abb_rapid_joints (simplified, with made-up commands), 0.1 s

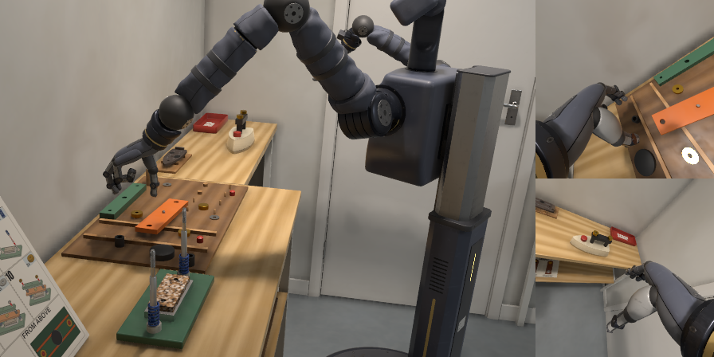R joints 90 65 -61 107 -106 89 -142, 539 -324 279, 0 0 -100, 100 1 0, 96, tips 15 -12 123, 21 106 124, 4 106 125, -13 107 122, -28 104 102. L joints -17 142 -49 99 52 14 104, 407 636 145, 4 -5 -100, -86 -52 0, 71, tips 15 -3 125, 24 -89 125, 6 -90 125, -10 -40 66, -21 -39 59. Torso joints 672. Base. Camera -587 1397 621, 59 -74 -33, -77 -64 6
T_ROB_R: MoveAbsJ [89.7,65.4,-61.4,107.4,-105.5,88.6,-142.0], v10, fine, tool0;
T_ROB_R: g_MoveTo 96.0;
T_ROB_R: Set_thumb [14.9,-12.0,123.1];
T_ROB_R: Set_index [21.1,105.6,124.2];
T_ROB_R: Set_middle [3.9,106.3,125.3];
T_ROB_R: Set_ring [-12.5,106.7,121.6];
T_ROB_R: Set_little [-28.2,104.4,102.2];
T_ROB_L: MoveAbsJ [-17.4,142.2,-48.8,99.3,51.7,13.9,103.8], v10, fine, tool0;
T_ROB_L: g_MoveTo 71.1;
T_ROB_L: Set_thumb [14.9,-3.4,124.7];
T_ROB_L: Set_index [23.6,-89.4,125.1];
T_ROB_L: Set_middle [5.9,-89.6,125.3];
T_ROB_L: Set_ring [-10.0,-40.3,65.9];
T_ROB_L: Set_little [-21.2,-39.3,59.2];
Set_torso [672.3];
Set_base [0.0,0.0,0.0];

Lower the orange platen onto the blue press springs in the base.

T_ROB_R: MoveAbsJ [89.7,65.4,-61.4,107.5,-105.5,88.6,-141.9], v20, fine, tool0;
T_ROB_L: MoveAbsJ [-18.2,139.7,-39.2,104.6,52.7,0.6,100.9], v400, fine, tool0;
T_ROB_L: Set_thumb [15.0,-3.4,124.7];
T_ROB_L: Set_index [23.6,-89.6,125.1];
T_ROB_L: Set_middle [5.9,-89.5,125.3];
T_ROB_L: Set_little [-21.3,-39.3,59.1];
